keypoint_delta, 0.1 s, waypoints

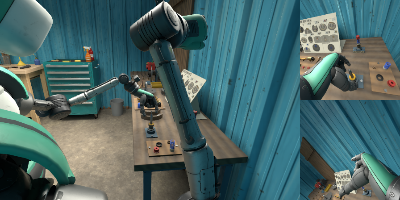R 89 -23 485, -8 17 98, 97 -21 11, 72, tips 15 -12 123, 15 106 124, 6 43 74, -10 40 66, -21 39 59. L 11 346 751, 23 91 -35, -83 0 -55, 40, tips 15 -7 124, 15 -81 125, 6 -43 74, -10 -40 66, -21 -39 60. Camera 475, 1 35 94, 100 -2 0

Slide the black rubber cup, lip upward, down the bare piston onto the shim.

R500500500505500500497501499t500500500i501500500m500500500r500500500l500500501 L498479489518494495502494487t500492500i500503500r500501500l500500500
